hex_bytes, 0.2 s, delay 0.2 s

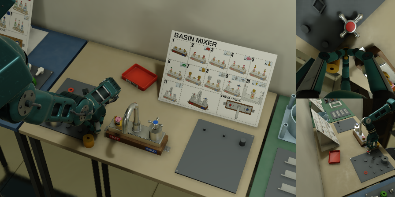R -203 1356 1112, 0 100 0, 99 0 -14, 6, tips 0 -10 152, 11 7 152, -9 5 153. Base. Camera 1383, 0 73 68, 100 0 0

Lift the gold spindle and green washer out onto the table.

7FA801765800800800E658007C180083A81B8007BF821801800800800
